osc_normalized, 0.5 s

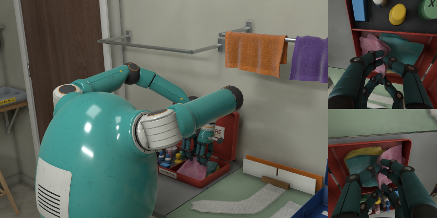R 494 -31 78, -15 4 -99, -99 -1 15, 0, tips 0 -12 145, 12 4 145, -12 1 147. L 497 46 80, -15 -4 -99, 99 1 -15, 0, tips 0 9 144, 12 -4 145, -12 -4 146. Base. Camera -799 -1033 846, 69 65 -31, 68 -73 -4

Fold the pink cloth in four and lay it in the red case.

[0.187, 0.004, -0.087, -0.006, -0.128, -0.001, 1.00, 0.000, 0.000, 0.000, 0.000, 0.000, 0.000, 0.000, 0.000, 0.000, 0.183, -0.003, -0.087, 0.000, -0.133, 0.003, 1.00, 0.000, 0.000, 0.000, 0.000, 0.000, 0.000, 0.000, 0.000, 0.000, 0.000, 0.000, 0.000]
